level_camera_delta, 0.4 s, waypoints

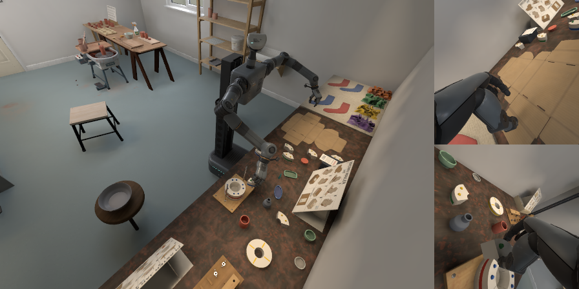R 272 954 607, -34 94 -4, -13 -9 -99, 15, tips 16 24 123, 25 66 125, 6 45 64, -14 43 57. L 964 952 1496, 0 100 -5, -46 5 89, 31, tips 16 -14 123, 26 -78 125, 6 -44 75, -13 -40 66. Base. Camera 1859, 3 72 69, 100 -4 0

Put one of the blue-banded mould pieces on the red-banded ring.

R404498467499507500485t504521494i498478492m500500501r500500500 L500500500500500500499t500500500i500500500m500500500r500500500 B500500500
